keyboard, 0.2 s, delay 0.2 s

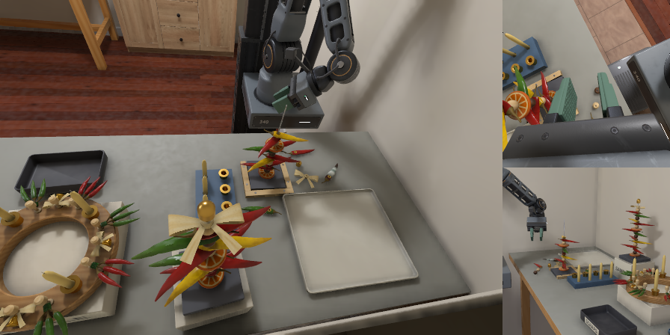R 135 400 563, -70 71 10, 15 2 99, 32. Base. Camera 1392, 10 78 61, 99 -13 0

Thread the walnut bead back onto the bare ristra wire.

> a1 f44 w2
